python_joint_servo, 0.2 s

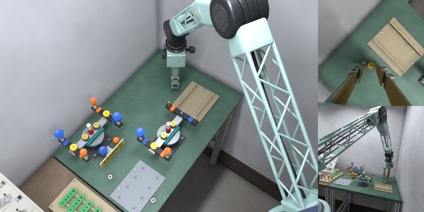R joints 27 48 93 0 39 -64, 783 -384 50, -1 0 -100, -60 80 1, 44. Torso joints 151. Base. Camera 240 432 1312, 34 -43 -84, -80 -60 -1
arm.servo_j([0.472, 0.846, 1.615, -0.001, 0.688, -1.121])
arm.gripper.move(0.044)
torso.move(0.151)
base.move(0.000, 0.000, 0.000)

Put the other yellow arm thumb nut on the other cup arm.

arm.servo_j([0.470, 0.844, 1.623, -0.002, 0.675, -1.117])
